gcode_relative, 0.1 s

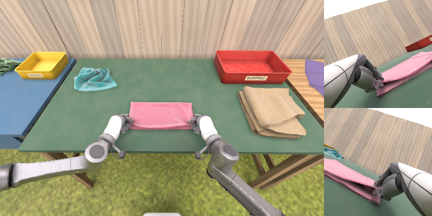R 562 -142 32, 61 30 -73, 75 7 66, 0, tips 17 42 135, 26 53 135, 6 54 136, -11 52 132. L 563 155 32, 61 -31 -73, -75 8 -66, 0, tips 17 -42 135, 25 -54 136, 9 -55 137, -11 -51 132. Base. Head 0 49. Camera 132 1 635, 66 0 -75, 0 -100 0

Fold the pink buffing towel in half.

T1 G91 G1 X-1.1 Y-0.8 Z-0.5
T2 G91 G1 X-0.6 Y0.1 Z-0.2
